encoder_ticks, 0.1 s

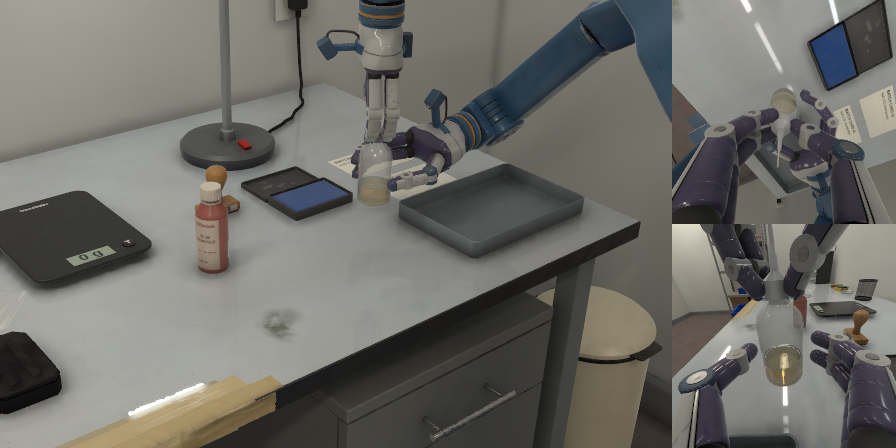R joints 96 -19 54 100 -73 -49, 621 177 839, 0 99 -14, 100 0 0, 58, tips 0 -38 146, 12 37 146, -12 37 146. L joints 136 -5 79 5 -56 150, 620 186 909, 0 0 -100, 85 -52 0, 11, tips 0 14 145, 12 -14 146, -12 -14 146. Torso joints 632. Camera -288 1016 1404, 68 -57 -46, -63 -77 2
3145,1836,2660,3186,1218,1493,58,0,-38,146,12,37,146,-12,37,146,3592,1987,2943,2102,1412,3750,11,0,14,145,12,-14,146,-12,-14,146,632

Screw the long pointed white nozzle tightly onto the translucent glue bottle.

3145,1836,2660,3186,1218,1494,49,0,-33,146,12,32,146,-12,32,146,3592,1987,2943,2101,1412,3750,1,0,-7,135,12,3,139,-12,4,139,632
